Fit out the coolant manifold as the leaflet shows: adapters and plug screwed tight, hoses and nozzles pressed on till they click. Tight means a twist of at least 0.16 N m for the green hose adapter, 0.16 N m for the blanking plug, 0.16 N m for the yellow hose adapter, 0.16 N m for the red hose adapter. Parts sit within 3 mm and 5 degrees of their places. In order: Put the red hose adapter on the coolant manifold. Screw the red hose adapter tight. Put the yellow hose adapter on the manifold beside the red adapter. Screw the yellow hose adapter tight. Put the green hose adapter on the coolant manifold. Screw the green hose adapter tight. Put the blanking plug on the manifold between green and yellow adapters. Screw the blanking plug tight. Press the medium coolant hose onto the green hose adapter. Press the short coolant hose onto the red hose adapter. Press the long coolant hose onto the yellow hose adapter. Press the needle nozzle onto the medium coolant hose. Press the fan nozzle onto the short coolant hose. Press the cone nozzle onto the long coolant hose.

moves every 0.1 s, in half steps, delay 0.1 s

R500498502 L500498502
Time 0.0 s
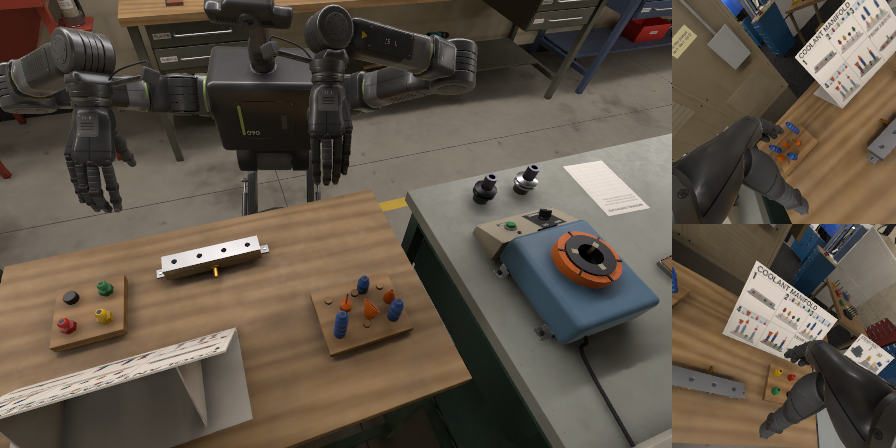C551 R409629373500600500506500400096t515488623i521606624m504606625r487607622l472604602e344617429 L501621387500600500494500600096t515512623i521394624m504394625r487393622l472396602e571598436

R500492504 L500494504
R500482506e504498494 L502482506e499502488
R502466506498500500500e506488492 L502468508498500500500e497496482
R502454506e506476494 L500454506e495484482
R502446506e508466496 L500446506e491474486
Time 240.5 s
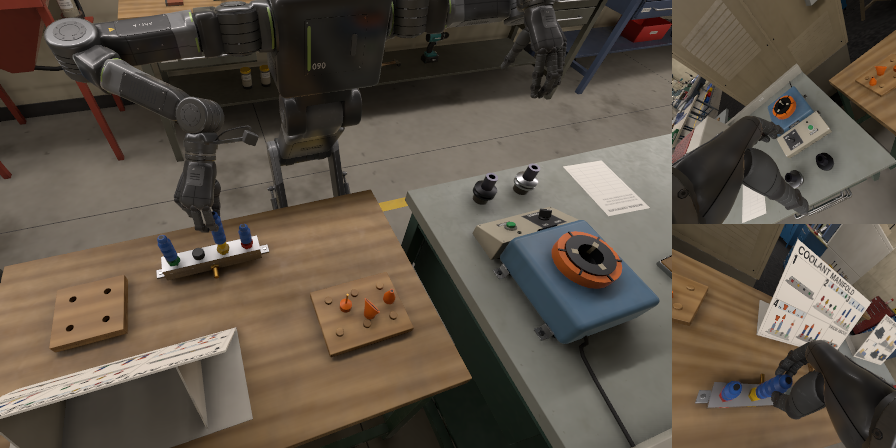C551 R444661377502600500488500401020t515528624i524563625m507562625r490543556l478542551e376600439 L613604441500600500468500595096t515512623i521394624m504394625r487393622l472396602e637595524

R500516500t502511497
R499516498
R499516498m499496499
R500516500
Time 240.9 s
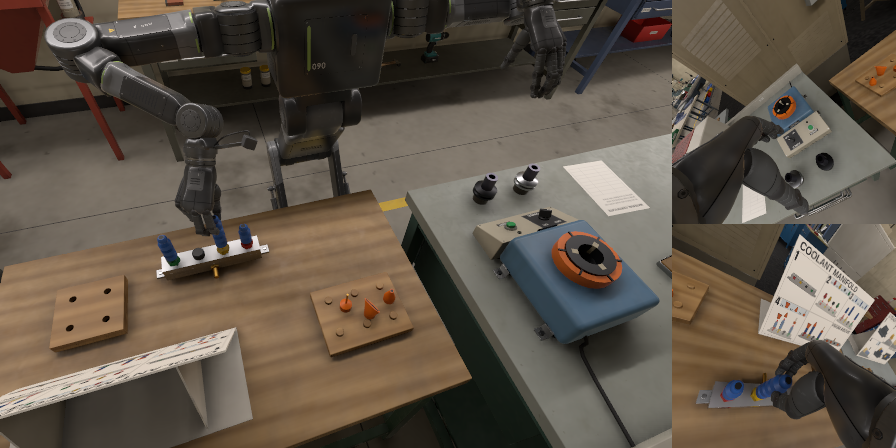C551 R443664378503600500488500401020t516528624i524563625m507562625r490543556l478542551e376600439 L613604441500600500468500595096t515512623i521394624m504394625r487393622l472396602e637595524

R502510499
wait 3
Rt502518495i498489497m500493498
Rt502524491i497486495m500490496
R499506498t502525491
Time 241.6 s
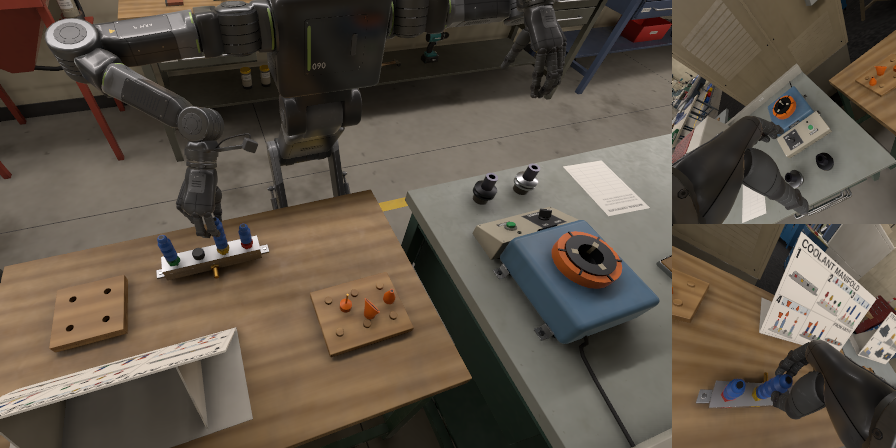C551 R444665378503600499488500401019t516528624i524563626m506562625r490543556l478542551e376600439 L613604441500600500468500595096t515512623i521394624m504394625r487393622l472396602e637595524

R499512498i498485495m500490496
R499518498
R500524500t502524492
R498528501t502523493
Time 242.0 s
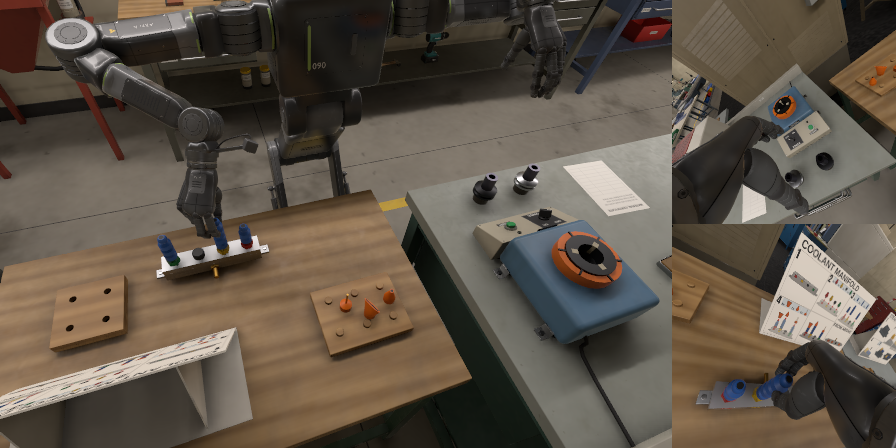C551 R444666377504600498488499401018t515529624i525563625m506561625r490543556l478542551e376600439 L613604441500600500468500595096t515512623i521394624m504394625r487393622l472396602e637595524

R497532499t502522493i497487496
R497532499t502521493i497488496
hold
hold
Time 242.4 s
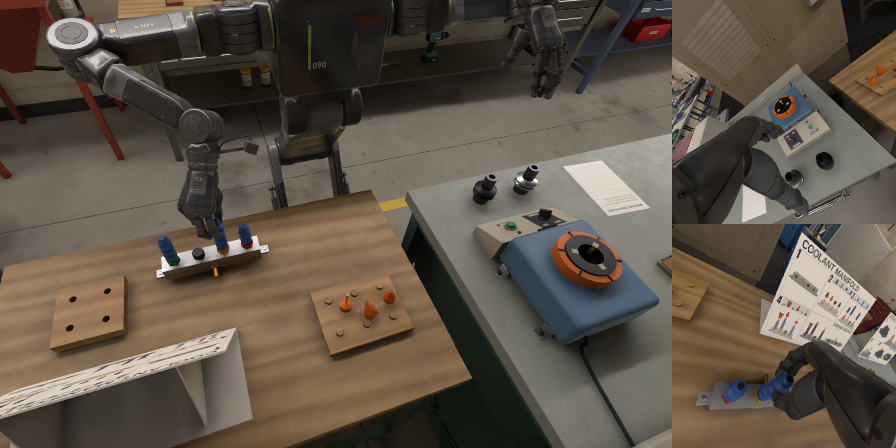C551 R444667377503600498488498401018t515528624i524562625m506561624r490543556l478542551e376600438 L613604441500600500468500595096t515512623i521394624m504394625r487393622l472396602e637595524

Rt503526491i498487496m500489496
Rt504530489i498486495m499488495
Rt504531489i498485495
hold
R496526502t504530489i497486495
R496516502t504529490
